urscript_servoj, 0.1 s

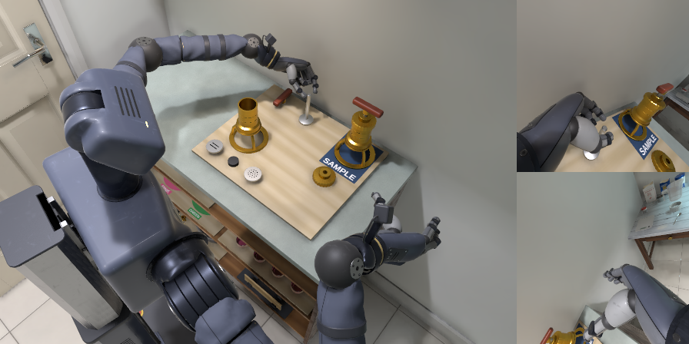R joints 12 71 29 142 -120 85 -50, 456 -331 352, 75 56 -36, 51 -83 -22, 96, tips 15 -12 123, 21 106 124, 4 106 125, -13 107 122, -28 104 102. L joints 81 47 -90 69 141 -35 3, 684 182 137, -8 -82 -57, -99 10 0, 12, tips 15 -27 124, 16 -66 125, 6 -43 74, -10 -40 66, -22 -39 59. Torso joints 670. Base. Camera -1 -492 1030, 35 47 -81, 80 -59 0
servoj([0.2024, 1.2432, 0.5063, 2.4764, -2.0881, 1.4895, -0.8706]) # right
rq_move(0) # right
set_thumb([0.015, -0.012, 0.123]) # right
set_index([0.021, 0.106, 0.124]) # right
set_middle([0.004, 0.106, 0.125]) # right
set_ring([-0.013, 0.107, 0.122]) # right
set_little([-0.028, 0.104, 0.102]) # right
servoj([1.4161, 0.8268, -1.5763, 1.2003, 2.4589, -0.6140, 0.0542]) # left
rq_move(222) # left
set_thumb([0.015, -0.027, 0.124]) # left
set_index([0.016, -0.066, 0.125]) # left
set_middle([0.006, -0.043, 0.074]) # left
set_ring([-0.010, -0.040, 0.066]) # left
set_little([-0.022, -0.039, 0.059]) # left
set_torso([0.670])
set_base([0.000, 0.000, 0.0000])

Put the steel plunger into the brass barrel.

servoj([0.2017, 1.2416, 0.5078, 2.4764, -2.0883, 1.4901, -0.8720]) # right
servoj([1.3872, 0.8199, -1.5613, 1.1886, 2.4621, -0.6102, 0.0316]) # left
rq_move(246) # left
set_thumb([0.015, -0.035, 0.122]) # left
set_index([0.016, -0.057, 0.123]) # left
set_middle([0.006, -0.043, 0.072]) # left
set_ring([-0.010, -0.040, 0.064]) # left
set_little([-0.022, -0.039, 0.058]) # left
set_base([0.000, 0.000, 0.0002])
